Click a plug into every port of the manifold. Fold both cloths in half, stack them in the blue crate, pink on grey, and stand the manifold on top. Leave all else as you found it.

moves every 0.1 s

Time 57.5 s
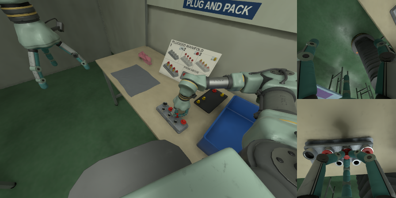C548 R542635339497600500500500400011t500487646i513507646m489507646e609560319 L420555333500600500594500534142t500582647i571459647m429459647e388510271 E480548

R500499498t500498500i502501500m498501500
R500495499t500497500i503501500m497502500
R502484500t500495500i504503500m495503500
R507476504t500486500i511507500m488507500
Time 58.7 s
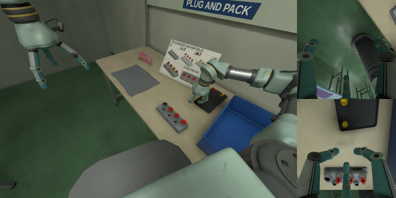C548 R575628363503599509499509400044t500470647i526515646m474515646e621556307 L420555333500600500594500534142t500582647i571459647m429459647e388511271 E480548

R549498534505500497500
R549499534505500497500
R550500534505501497500
R550502534505501497500e496498507
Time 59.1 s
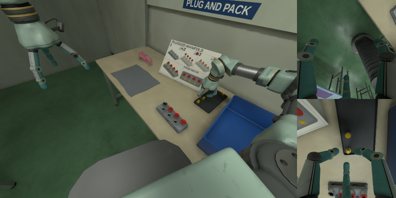C548 R595628377507599515499515401044t500470647i526515646m474515646e622556305 L420555333500600500594500534142t500582647i571459647m429459647e387511271 E480548

R549505534505501497500
R548507534505500497500
R548511533505500497500
R548514533505500497500
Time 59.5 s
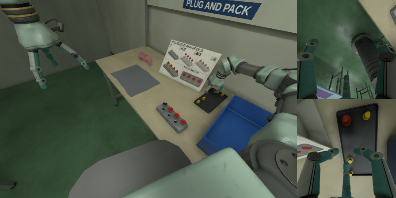C548 R613632390510597520500520402044t500470647i526515646m474515646e619557309 L420555333500600500594500534142t500582647i571459647m429459647e387511271 E480548

R547515532505501497500
R544515530504501497500
R536512525503500497500
R526508518503500498500
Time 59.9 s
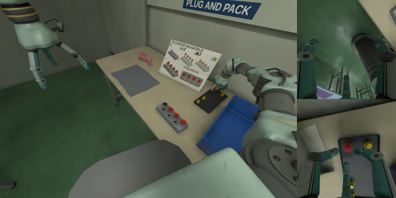C548 R629638401513596524500524403044t500470647i526515646m474515646e610562318 L419555333500600500594500534142t500582647i571459647m429459647e387511271 E480548

R513503509
hold
hold
hold
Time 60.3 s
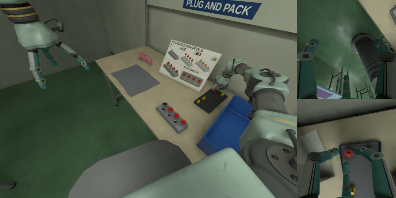C548 R632639403513596525500526403044t500470647i526515646m474515646e606565322 L420555333500600500594500534142t500582647i571459647m429459647e387511271 E480548

hold
hold
hold
R498497497
hold
